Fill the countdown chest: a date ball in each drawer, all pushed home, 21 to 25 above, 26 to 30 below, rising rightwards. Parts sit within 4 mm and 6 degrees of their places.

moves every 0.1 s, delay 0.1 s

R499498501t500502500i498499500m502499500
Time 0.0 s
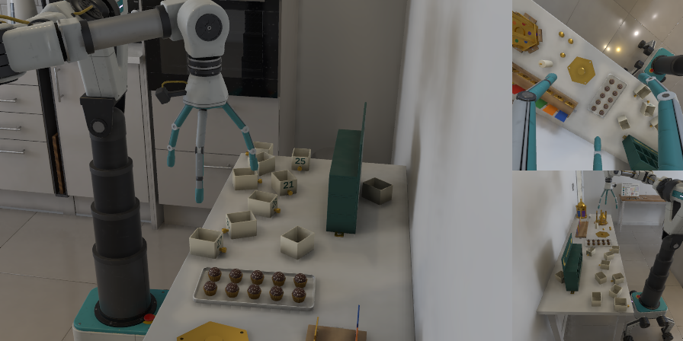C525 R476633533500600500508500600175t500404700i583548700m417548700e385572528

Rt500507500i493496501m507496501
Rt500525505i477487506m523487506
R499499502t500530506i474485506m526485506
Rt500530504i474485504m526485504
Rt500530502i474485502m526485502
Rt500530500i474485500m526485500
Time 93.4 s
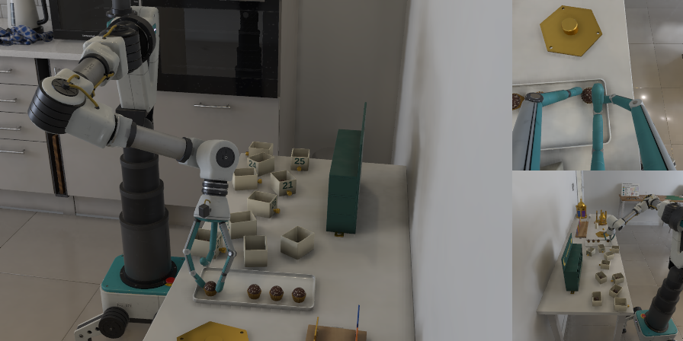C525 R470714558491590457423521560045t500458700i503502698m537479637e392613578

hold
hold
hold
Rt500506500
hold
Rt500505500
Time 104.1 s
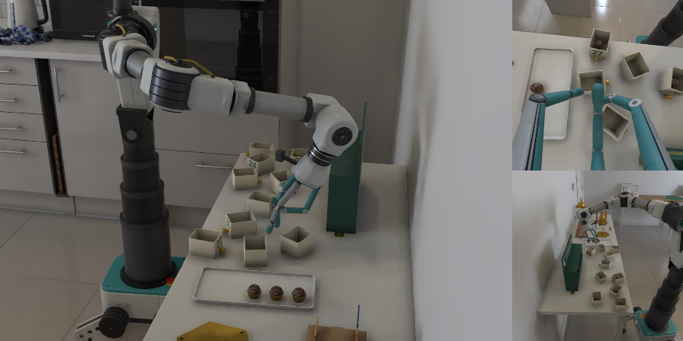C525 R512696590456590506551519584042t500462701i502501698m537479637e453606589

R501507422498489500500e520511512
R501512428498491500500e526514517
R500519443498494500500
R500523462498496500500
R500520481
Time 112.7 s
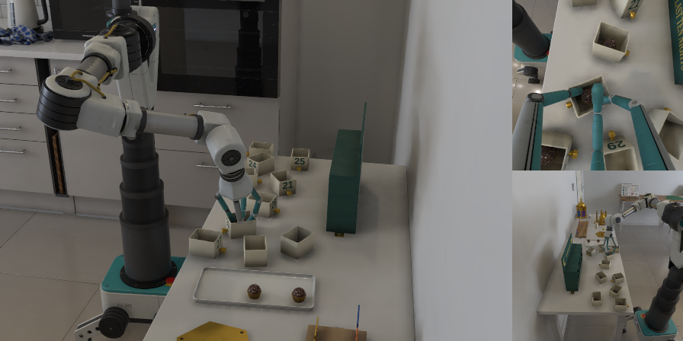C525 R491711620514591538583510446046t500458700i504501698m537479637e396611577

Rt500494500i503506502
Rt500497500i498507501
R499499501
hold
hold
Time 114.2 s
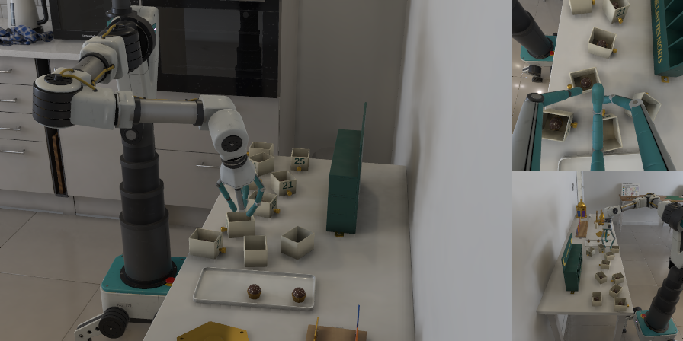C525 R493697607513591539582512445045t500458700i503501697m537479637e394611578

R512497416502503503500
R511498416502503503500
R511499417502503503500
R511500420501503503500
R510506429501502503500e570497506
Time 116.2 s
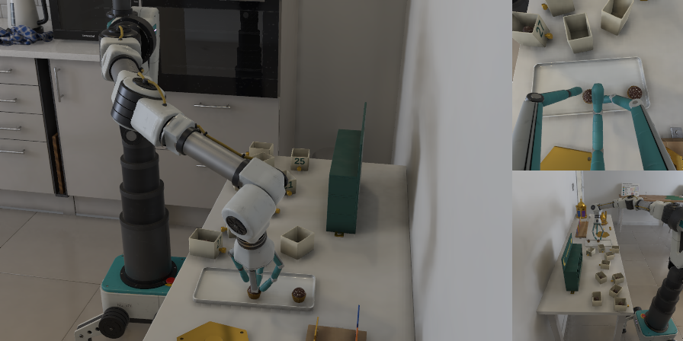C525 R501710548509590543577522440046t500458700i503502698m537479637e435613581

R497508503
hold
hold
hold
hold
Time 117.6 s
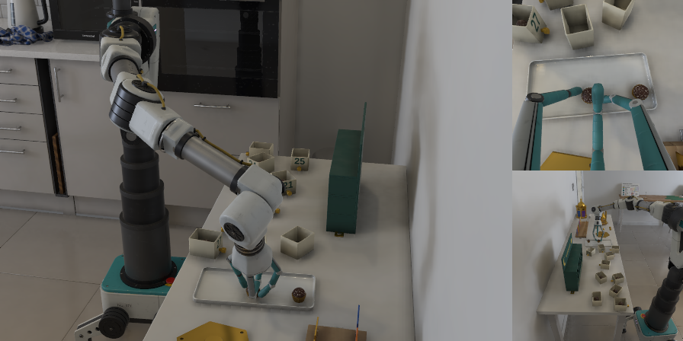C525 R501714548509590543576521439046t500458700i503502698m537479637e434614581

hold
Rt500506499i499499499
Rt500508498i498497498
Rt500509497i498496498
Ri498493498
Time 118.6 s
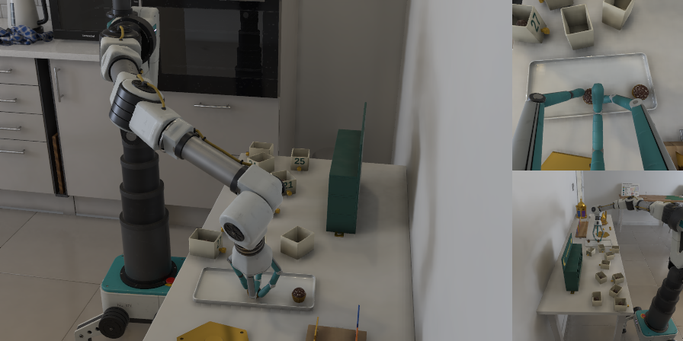C525 R501714548509590543576521439042t500464699i504501698m537479637e434614581

R500483504500497500500
R504472511500489499500
R509464521499480499500
R516465535499468499500
R523469547499459498500
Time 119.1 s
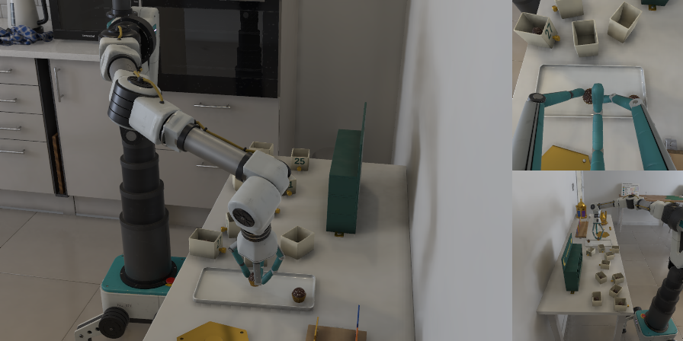C525 R502706552503590543585520451042t500464699i504501697m537479637e433612580

R526476554500452498500
R527481556500449498500
R527484555501448498500e540496517
R526485555501448497500e540496516
R526485555502448497500e539494518
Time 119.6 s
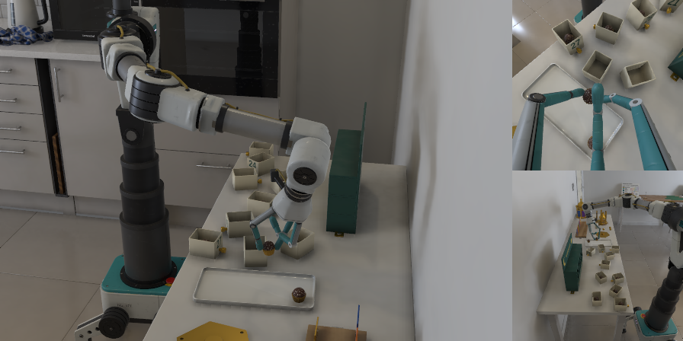C525 R511697573478591536597517517042t500464699i504501697m537479637e443609584

R525486556502448498500
R526486558503448498500
R526488560503450498500
R524495557503455499500
R520504550502463499500e530501520
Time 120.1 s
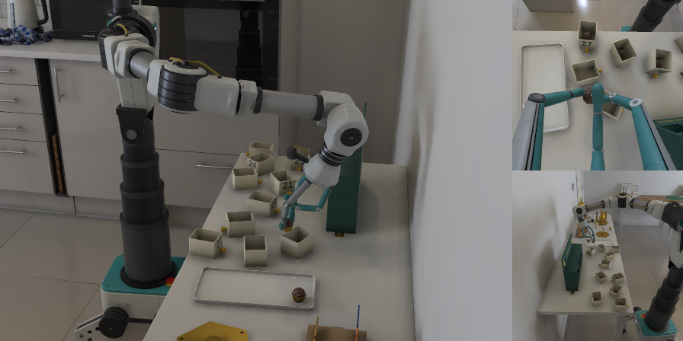C525 R521692595461591516560512579042t500464699i504501697m537479637e457607591

R514516536501475499500
R508522521501486499500
R502518509
hold
hold
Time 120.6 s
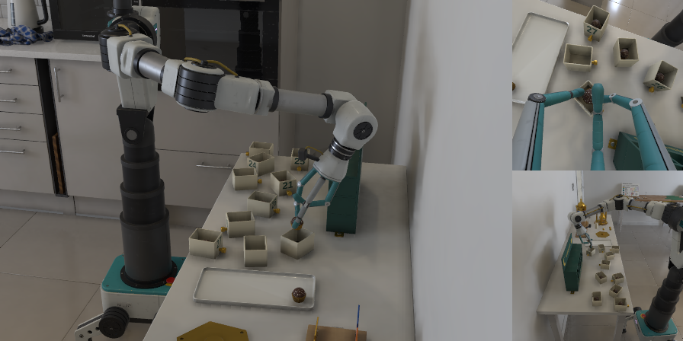C525 R526699606458591505535511593042t500464699i504501697m537479637e466609597

R499499502
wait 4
R500499500
hold
hold
hold
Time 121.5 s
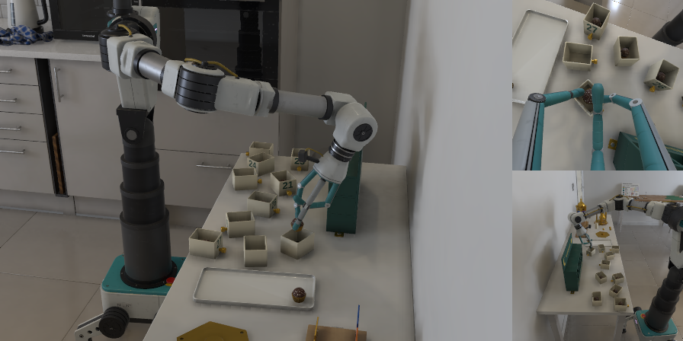C525 R526700606459591505535510593042t500464699i504501697m537479637e466609597

hold
R498506500499499500500
R499515500499498500500
R499522500
R499524500500499499500
R499522501
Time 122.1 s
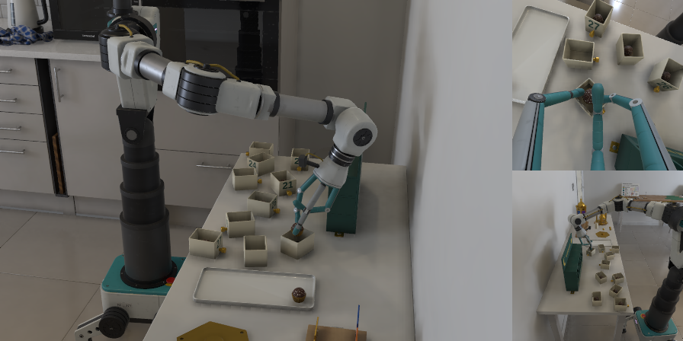C525 R526704605458591504534511594042t500464699i504501697m537479637e467611598

R498517501
R499511501
R499504501
hold
hold
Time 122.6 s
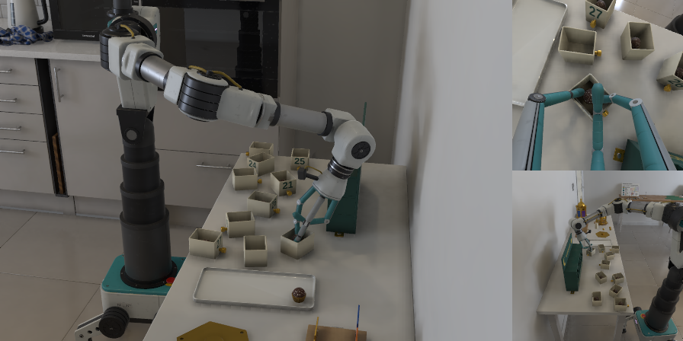C525 R526711605459591504533511594042t500464699i504501697m537479637e468614599

Rt500494500i499501501
Rt500490500i498502501
Rt500488500
Rt500496500
Rt500502500i501501500
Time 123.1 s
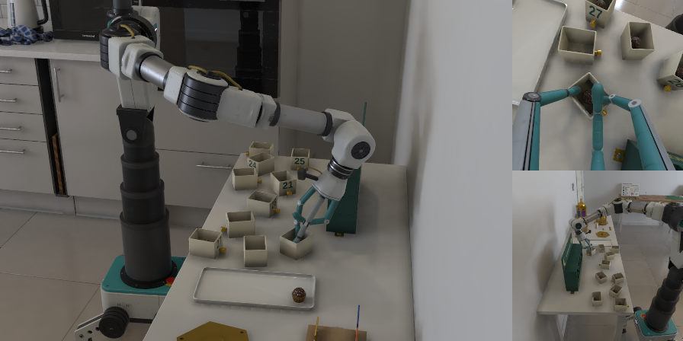C525 R526711605459591504533511594047t500455699i502501698m537479637e468614599

Rt500506501i502501500
Rt500509500i503501499
Rt500503500
Rt500499500i501500500
Rt500497500i499500501
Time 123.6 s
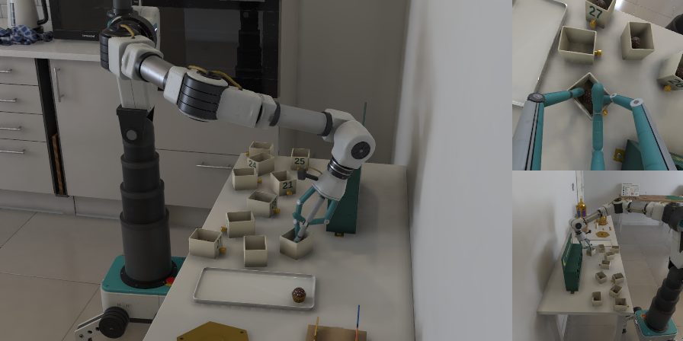C525 R526711605459591504533511594044t500462699i504502697m537479637e468614599

Rt500498500
hold
Rt500499500
Rt500499500
R499495501t500499500
R499489501t500499500
R499481501e502491500
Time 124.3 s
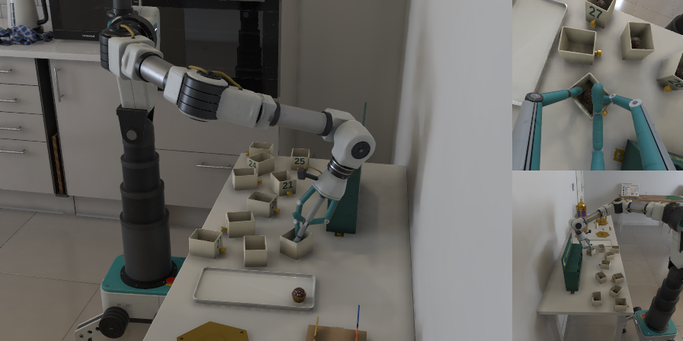C525 R526711605459591504533511594045t500458700i503502698m537479637e468614599

R499476501500499500500
R498471497500496500500
R497467489499491500500
R495469475498483501500
R492477458497474501500
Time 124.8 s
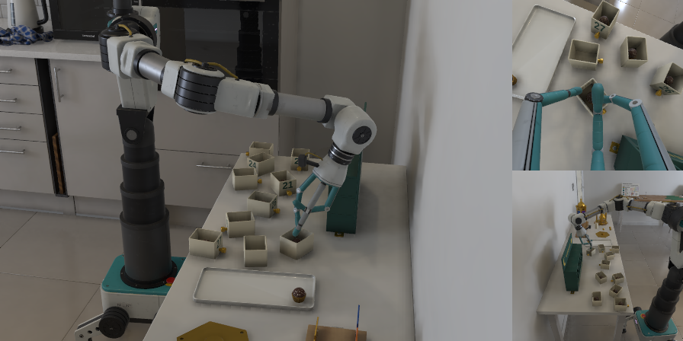C525 R526700602459591501527511596046t500458700i503502698m537479637e466610597

R489486444496466501500e487495491
R487493435495460500500e479496486
R486496431495458499500e472497482
R485498430495457499500e464501479
R485503434495460499500e464502480
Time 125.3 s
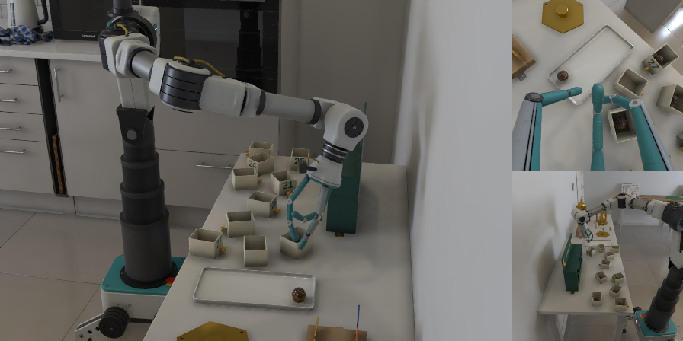C525 R522696576465591476478516596046t500458700i503502698m537479637e459607592

R487512442496466499500
R490520457497475499500
R493527475498484499500
R497524488
R499514497
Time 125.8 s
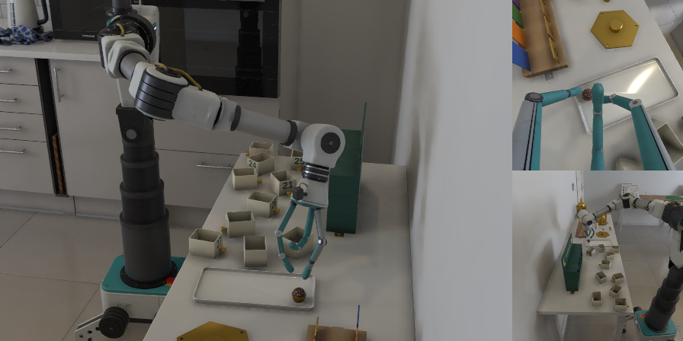C525 R520703555479590461442520579046t500458700i503502698m537479637e447609585

hold
R499500501
hold
hold
R500505499
R501511498
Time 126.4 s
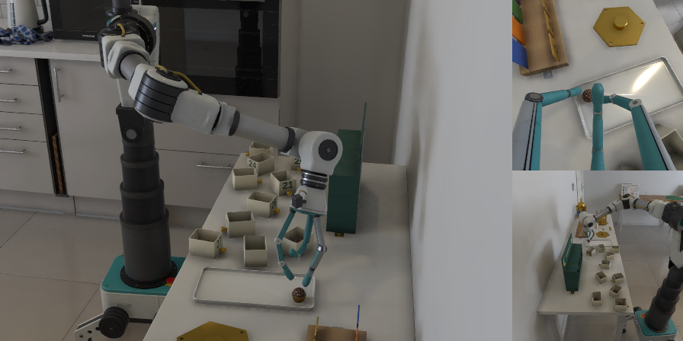C525 R520706554480590461441521578046t500458700i503502698m537479637e446610585

R501515497500499500500
R501516499
R500514499
R500513501
R499508501
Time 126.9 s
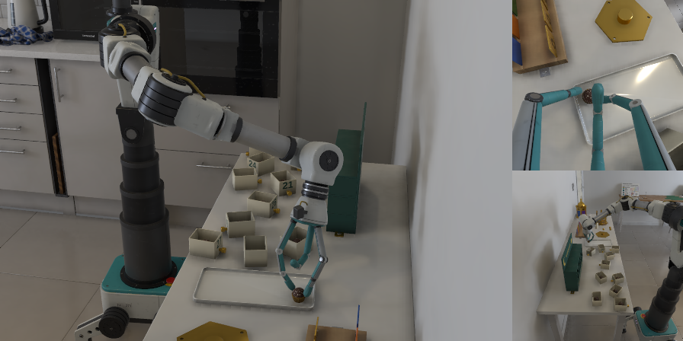C525 R520712553480590461441521578046t500458700i503502698m537479637e448612586

R499503501
R499500501
hold
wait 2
Rt500506500
hold
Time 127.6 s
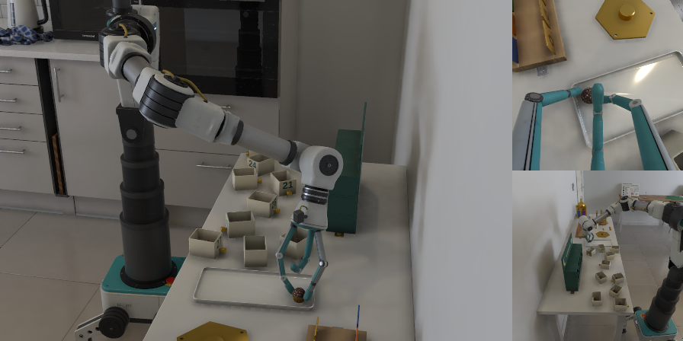C525 R520714553480590461441521578046t500458700i503502698m537479637e449613587

Rt500505500
Rt500505500i500498499
Rt500507500i500497499
Rt500508499i500496498
Rt500508499i499494499
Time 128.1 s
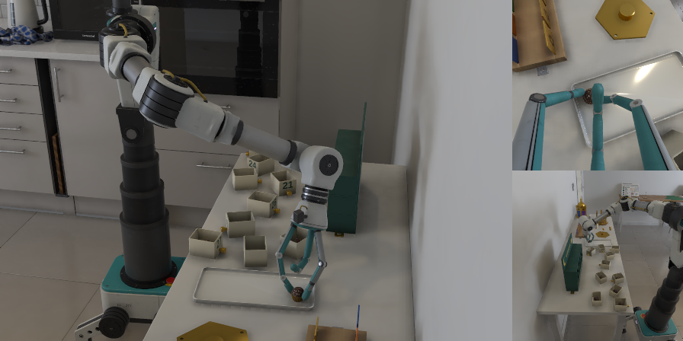C525 R520714553480590461441521578042t500464700i503503698m537479637e449613587

Rt500507498i499492498
Ri498491498
hold
hold
R499492501500502500500
R499485501500505500500
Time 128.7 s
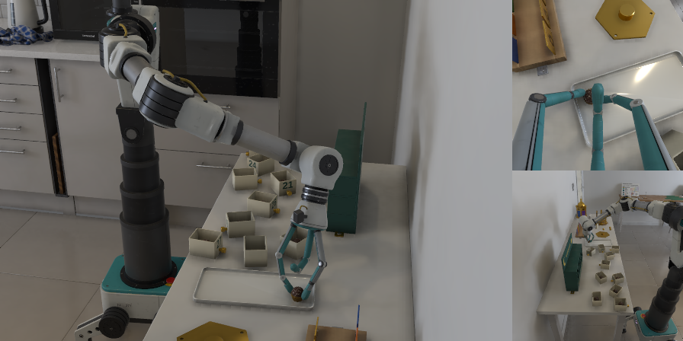C525 R520714553480590461441521578041t500465699i504503698m537479637e449613587

R499477503501514500500
R498474504501524500500
R497473508501536501500e525496513
R494475511501546501500e529497516
R491478514501551501500e528499516
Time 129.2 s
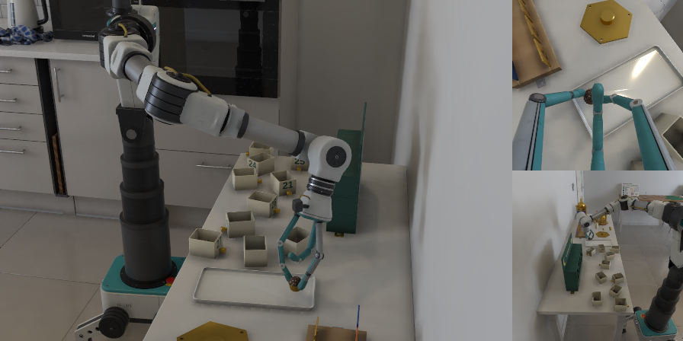C525 R519707554471590468461520590041t500465699i504503698m537479637e452612588

R489481515502554500500e525501514
R488485516502554500500e519502512
R487487516502554500500e511504507
R486489516502554500500e502501502
R484490516502555500500
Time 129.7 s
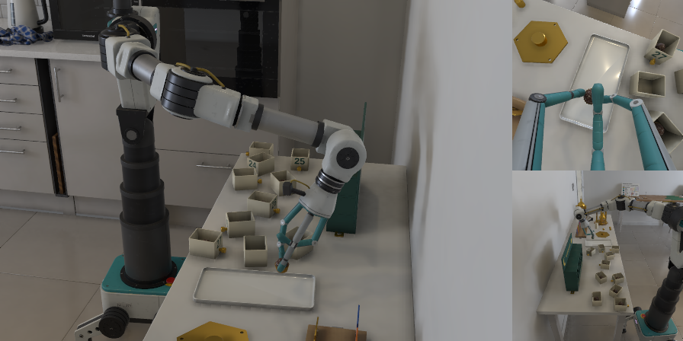C525 R515700562458591498534517592041t500465699i504503698m537479637e460611593

R484490515501555499500
R484490516501555499500
R483489516501555499500
R482489517501555499500
R482489518501555498500
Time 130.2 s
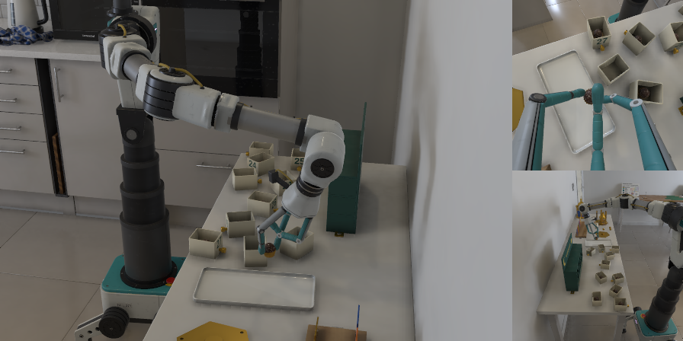C525 R510697570471591530590515541041t500465699i504503698m537479637e447609586

R482489519501555498500
R481489521501555498500
R480489522501555498500
R479491525500555498500
R479493526500555498500
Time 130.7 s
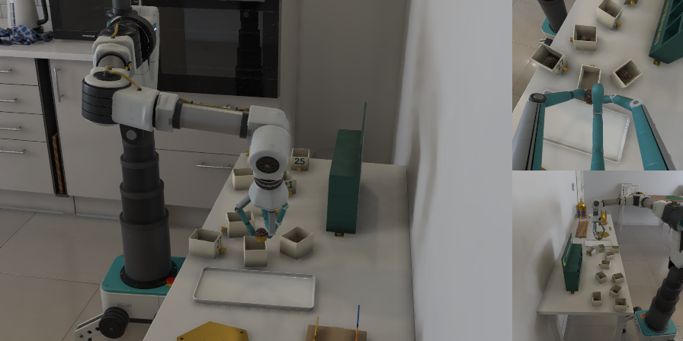C525 R504693578503591541593512465041t500465699i504503698m537479637e415609577

R481500527500553498500
R484508525500549499500
R489516519501536499500
R493520512501522499500
R497516506501511499500
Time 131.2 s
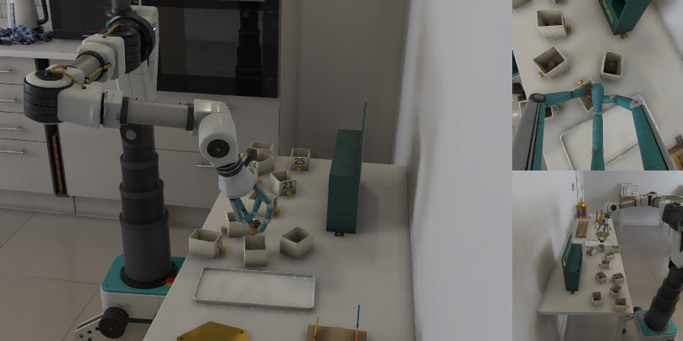C525 R499695586530592527547510412041t500465699i504503698m537479637e387608579

hold
R499502502
hold
hold
hold
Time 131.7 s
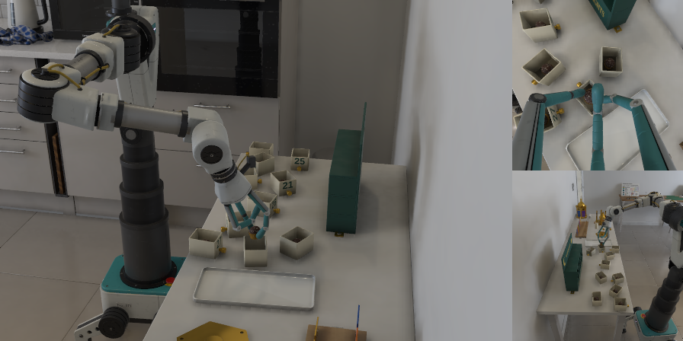C525 R498699587533591525539511408041t500465699i504503698m537479637e386608579

hold
R499507501
R499516501
R499523501
R499525501499501500500
R499522501
R498518501
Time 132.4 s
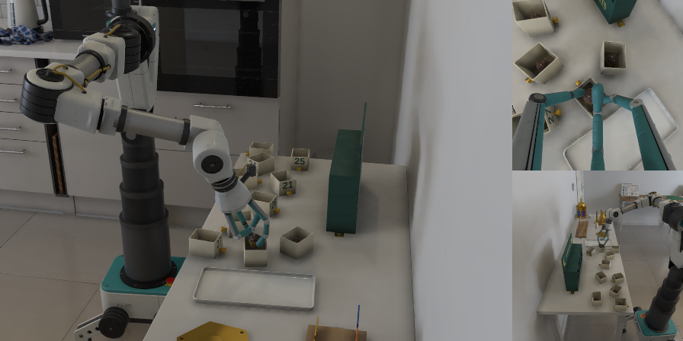C525 R499706587533591525539511408041t500465699i504503698m537479637e388608579

R499511501
hold
R499501502
hold
hold
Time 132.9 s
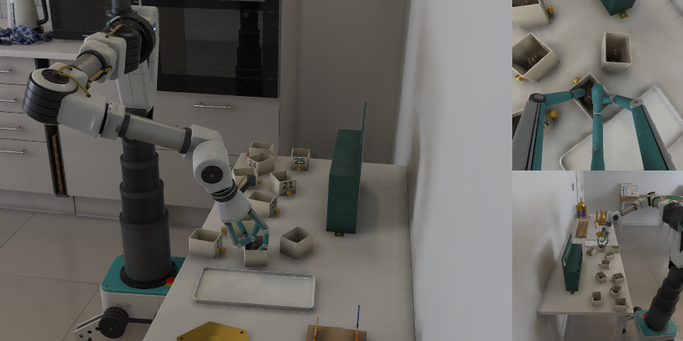C525 R498711587533591524538510408041t500465699i504503698m537479637e389608578

hold
Rt500494500i499499500
Rt500490500i498498500
Rt500488500i498497500
Rt500495500i499499500
Rt500503500i500501500
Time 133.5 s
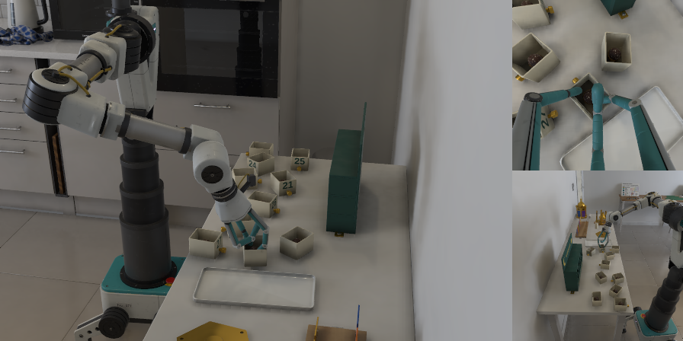C525 R498711587533591524538510408046t500456699i502500698m537479637e389608578

Rt500510500i502504500
Rt500510500i502505500
Rt500503500i501502500
Rt500498500i500499500
Rt500497500
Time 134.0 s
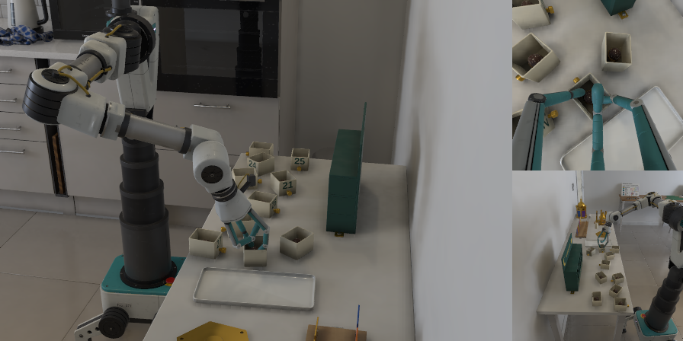C525 R498711587533591524538510408043t500464699i503503698m537479637e389608578

Rt500497500
hold
Rt500498500
Rt500498500
R499495501
R499489501t500498500
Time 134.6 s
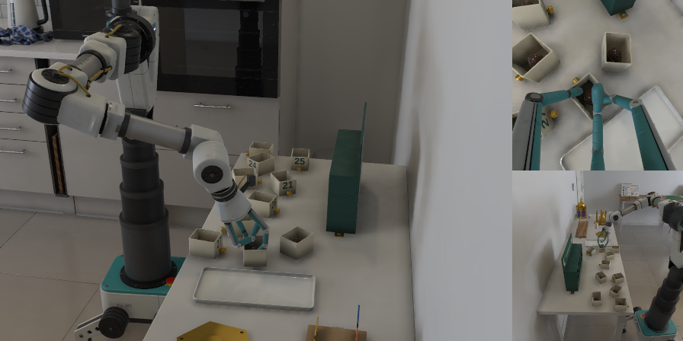C525 R498711587533591524538510408045t500459699i503502698m537479637e389608578

R499482501
R500478502
R502474503
R503470505
R510473512
